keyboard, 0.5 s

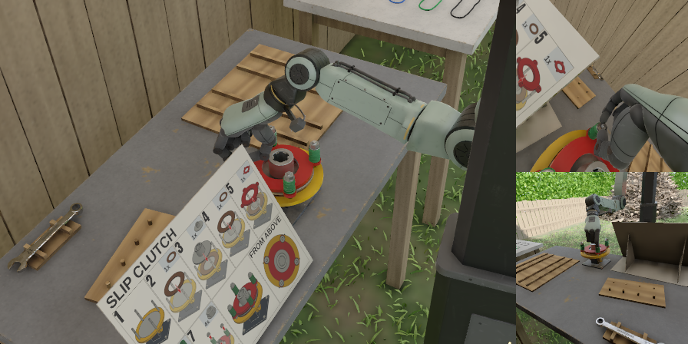R -94 1007 1092, -6 100 0, -99 -6 10, 5, tips 18 38 129, 26 71 131, 8 54 76, -13 51 68. Base. Camera 1149, -4 69 72, 100 6 0

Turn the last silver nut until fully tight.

> a1 q5 x5 thumb -9 -23 16 index -3 20 15
